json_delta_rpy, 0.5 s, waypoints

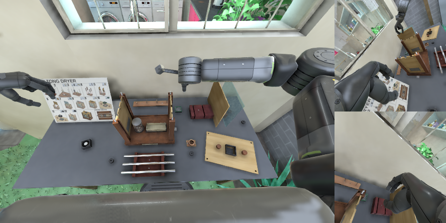R 501 -101 312, 14 -6 -99, 95 -26 15, 26, tips 15 26 125, 24 67 125, 6 67 125, -10 40 66, -21 39 60. L 379 450 373, 12 -17 -98, -56 80 -21, 40, tips 15 -19 124, 24 -74 126, 6 -74 125, -10 -40 66, -22 -39 60. Base. Head -2 54. Camera 66 0 709, 58 -2 -81, -3 -100 0

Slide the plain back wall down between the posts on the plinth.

{"right": {"position": {"x": 26.3, "y": -118.5, "z": -3.0}, "rotation": {"roll": -0.2, "pitch": -0.9, "yaw": -33.3}, "thumb": {"thumb_x": 0.0, "thumb_y": 0.1, "thumb_z": 0.0}, "index": {"index_x": 0.0, "index_y": -0.5, "index_z": 0.0}, "middle": {"middle_x": 0.0, "middle_y": -0.8, "middle_z": 0.1}, "ring": {"ring_x": 0.0, "ring_y": 0.0, "ring_z": 0.1}, "little": {"little_x": 0.6, "little_y": 0.2, "little_z": -0.7}}, "left": {"position": {"x": 0.2, "y": -0.1, "z": -0.8}, "rotation": {"roll": 0.0, "pitch": 0.1, "yaw": 0.0}, "thumb": {"thumb_x": 0.0, "thumb_y": -0.1, "thumb_z": 0.0}, "index": {"index_x": 0.0, "index_y": -0.1, "index_z": 0.0}, "middle": {"middle_x": 0.0, "middle_y": 0.4, "middle_z": 0.0}, "ring": {"ring_x": 0.0, "ring_y": 0.1, "ring_z": -0.1}, "little": {"little_x": 0.2, "little_y": 0.0, "little_z": 0.1}}, "head": {"pan": -0.1, "tilt": 0.0}}
